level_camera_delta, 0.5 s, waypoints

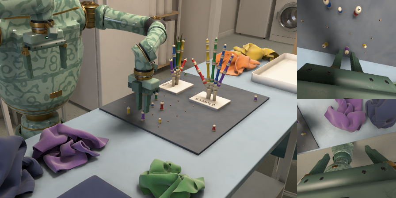R -309 351 946, 0 100 0, -66 0 -75, 110. L -8 529 1042, 0 100 -1, 76 0 -65, 25. Base. Camera 1391, 1 43 90, 100 -2 0

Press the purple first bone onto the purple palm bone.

R500500500 L501536500499500500501 B500500500
